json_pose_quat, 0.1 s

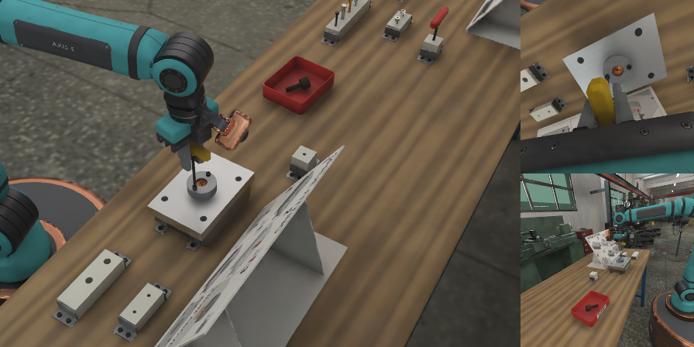R 468 321 160, 0 0 -100, -20 98 0, 17. Camera 1228 -81 1041, -55 41 -73, 58 82 2
{"arm": {"position": [0.468, 0.321, 0.160], "rotation": [0.002, -0.098, 0.995, 0.000], "gripper": 0.017}}

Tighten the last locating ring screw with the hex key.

{"arm": {"position": [0.469, 0.318, 0.160], "rotation": [0.001, -0.385, 0.923, 0.001], "gripper": 0.001}}
